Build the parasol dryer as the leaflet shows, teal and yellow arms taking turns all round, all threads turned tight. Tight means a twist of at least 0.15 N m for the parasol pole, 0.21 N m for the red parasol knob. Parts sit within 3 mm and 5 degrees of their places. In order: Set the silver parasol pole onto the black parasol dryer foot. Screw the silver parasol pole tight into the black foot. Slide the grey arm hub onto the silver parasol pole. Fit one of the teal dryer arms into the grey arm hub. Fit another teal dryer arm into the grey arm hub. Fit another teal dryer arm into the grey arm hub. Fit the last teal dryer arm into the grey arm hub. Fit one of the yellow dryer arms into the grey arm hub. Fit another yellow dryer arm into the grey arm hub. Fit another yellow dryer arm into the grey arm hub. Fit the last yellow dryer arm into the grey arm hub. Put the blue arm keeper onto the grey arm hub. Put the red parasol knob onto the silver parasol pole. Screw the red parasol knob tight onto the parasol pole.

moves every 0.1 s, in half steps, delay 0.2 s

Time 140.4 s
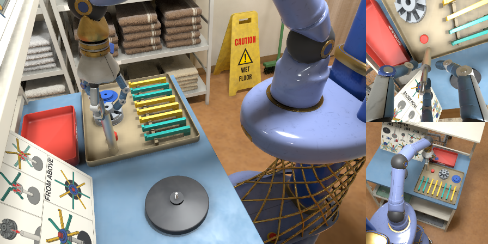C541 R448607386493600498582505443041t500471646i525514646m475514646e530517392

R498522501t500504500i496498500m504498500
Rt500504500i496498500m504498500
R500502500t500504500i496498500m504498500
Rt500504500i496498500m504498500
Rt500504500i496498500m504497500
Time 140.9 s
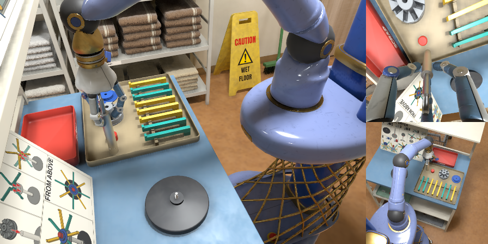C541 R448612386497600500582502443028t500478646i519511646m481511646e526522390

Rt500504500i496497500m504497500
Rt500499500i500499500m501499500
Rt500509496i488493493m512493493
Rt500518490i477487485m523487484
Rt500525486i470483478m530483478
Ri472484479m528483479
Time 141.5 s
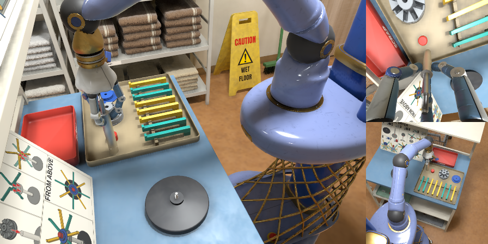C541 R448612386497600500582502443021t500481646i516509646m484509647e526522390

Rt500518491i478488486m522487486
Rt500516492i480489488m520488487
R500496500
hold
hold
hold
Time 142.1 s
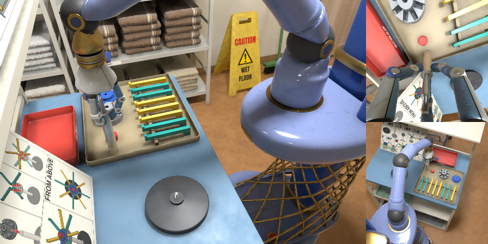C541 R448612386497600500582502443019t500482646i515509646m485509646e526522390

R501490502
R501478502
R505460497500496500500
R514448489500492500500
R543456470500480500500t500518490i477487485m523486485
R573474450500466500500t500521488i475485482m525484482
